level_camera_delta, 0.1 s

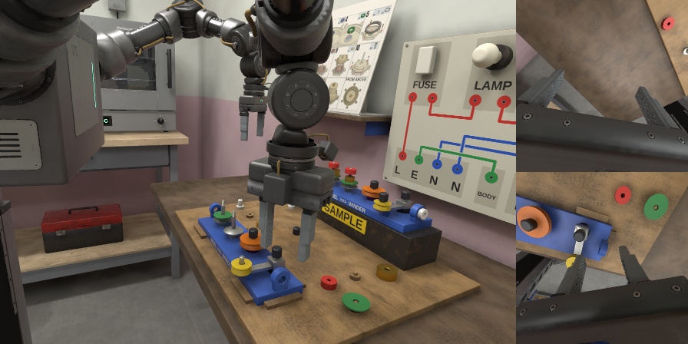R 50 218 416, 0 100 0, 84 0 -55, 51. L -11 140 991, 0 100 0, -40 0 -92, 110. Camera 316, 1 26 97, 100 -5 0

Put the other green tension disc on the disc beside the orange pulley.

R546514490500500500500 L501500500500500500500
